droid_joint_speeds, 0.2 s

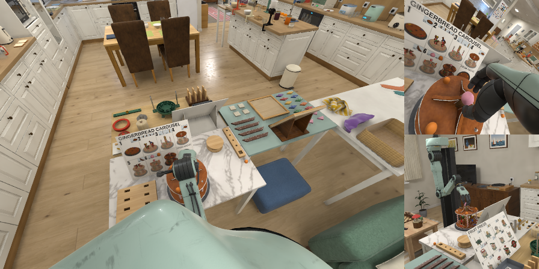R joints -72 -1 132 -10 -94 13, 229 410 232, 0 0 -100, 57 82 0, 47, tips 20 23 148, 31 90 150, 8 90 150, -14 50 72. Torso joints 743. Base. Head 54 50. Camera 76 62 939, 38 52 -77, 81 -59 0

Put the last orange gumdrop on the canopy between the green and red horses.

[0.00, 0.00, 0.00, 0.00, 0.00, 0.00, 0.57, 0.000, 0.000, 0.000, 0.000, 0.000, 0.000, 0.000, 0.000, 0.000, 0.000, -0.008, 0.024, 0.000, 0.000, 0.000, 0.00, 0.00, 0.00]
